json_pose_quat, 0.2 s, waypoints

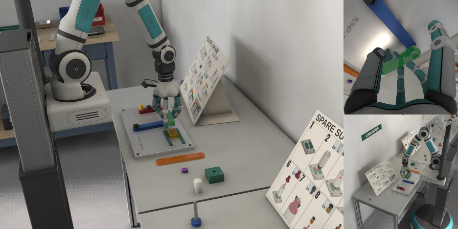R 406 97 74, 0 0 -100, 100 -7 0, 27, tips 0 -22 146, 89 -29 145, 12 17 146, -12 17 146, -89 -29 146. Base. Camera 48 -1421 803, 21 88 -42, 96 -27 -7
{"arm": {"position": [0.406, 0.097, 0.074], "rotation": [0.001, -0.732, -0.681, -0.003], "gripper": 0.027, "thumb": [0.000, -0.022, 0.146], "index": [0.089, -0.029, 0.145], "middle": [0.012, 0.017, 0.146], "ring": [-0.012, 0.017, 0.146], "little": [-0.089, -0.029, 0.146]}, "base": [0.000, 0.000, 0.000]}

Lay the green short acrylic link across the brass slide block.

{"arm": {"position": [0.406, 0.097, 0.062], "rotation": [0.000, -0.732, -0.681, -0.003], "gripper": 0.012, "thumb": [0.000, -0.010, 0.140], "middle": [0.009, 0.007, 0.141], "ring": [-0.009, 0.007, 0.141], "little": [-0.089, -0.029, 0.145]}}
